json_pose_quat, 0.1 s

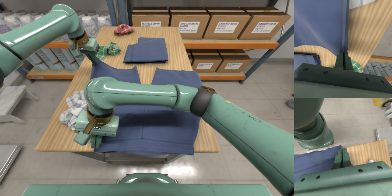R 276 176 846, -40 32 -86, 0 94 34, 3. L 678 274 884, 20 -3 -98, 13 99 0, 4. Base. Head 0 55. Camera 190 0 1245, 57 0 -82, 0 -100 0
{"right": {"position": [0.276, 0.176, 0.846], "rotation": [0.204, 0.034, -0.963, -0.171], "gripper": 0.003}, "left": {"position": [0.678, 0.274, 0.884], "rotation": [0.099, 0.067, 0.993, -0.009], "gripper": 0.004}, "base": [0.000, 0.000, 0.000], "head": [-0.001, 0.960]}

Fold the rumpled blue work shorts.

{"right": {"position": [0.276, 0.172, 0.853], "rotation": [0.205, 0.034, -0.963, -0.172], "gripper": 0.005}, "left": {"position": [0.677, 0.266, 0.900], "rotation": [0.112, 0.069, 0.991, -0.013], "gripper": 0.005}}
